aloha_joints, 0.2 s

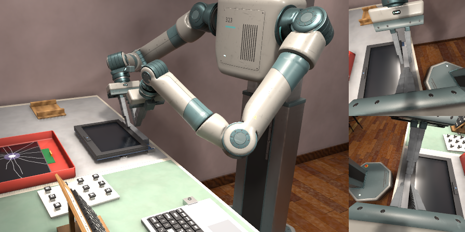R joints 13 58 -24 128 -102 75 -35, 436 -245 34, 10 54 -84, 98 -19 0, 22. L joints 40 1 -54 106 -125 95 -24, 447 -192 60, -11 -54 -84, -98 20 0, 0. Torso joints 725. Base. Camera 1152 838 531, -61 -71 -34, -76 64 3
[0.696, 0.011, -0.940, 1.854, -2.175, 1.658, -0.427, 0.00, 0.218, 1.014, -0.415, 2.233, -1.775, 1.302, -0.607, 0.17, 0.725, 0.000, 0.000, 0.000]

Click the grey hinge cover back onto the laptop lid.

[0.695, 0.011, -0.940, 1.854, -2.176, 1.657, -0.428, 0.00, 0.220, 1.015, -0.413, 2.233, -1.770, 1.303, -0.606, 0.27, 0.725, 0.000, 0.000, 0.000]
